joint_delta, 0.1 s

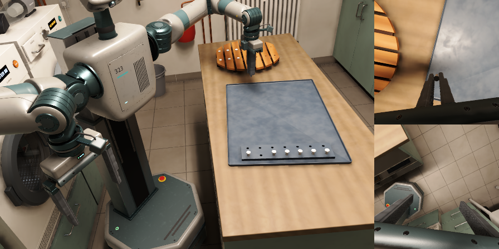R joints -4 112 17 124 -65 87 -143, 402 -450 243, 0 0 -100, 0 -100 0, 128. L joints 76 96 -75 127 -88 90 84, 364 519 91, 0 -1 -100, 79 -62 0, 14. Torso joints 671. Base. Camera 901 -672 791, -51 62 -60, 82 56 -12

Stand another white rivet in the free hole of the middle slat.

R499501500500500500500500 L512582470456503483375486 B500500500
